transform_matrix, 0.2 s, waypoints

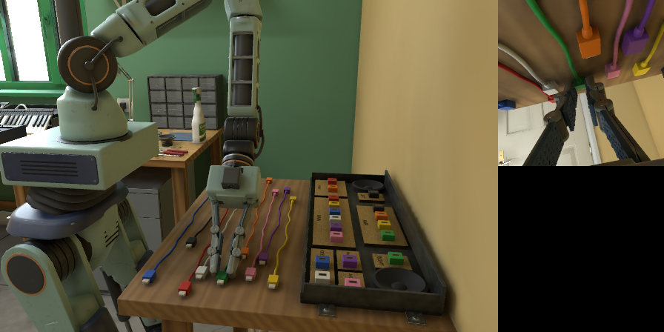R 338 -165 24, 2 -76 -65, 100 3 0, 15. Base. Camera 491 -766 384, -17 94 -29, 98 17 -1
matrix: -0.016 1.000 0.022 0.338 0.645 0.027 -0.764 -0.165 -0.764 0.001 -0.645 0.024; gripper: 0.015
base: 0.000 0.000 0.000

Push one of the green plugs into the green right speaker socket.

matrix: -0.017 1.000 0.021 0.339 0.721 0.027 -0.692 -0.166 -0.692 0.004 -0.721 0.043; gripper: 0.000
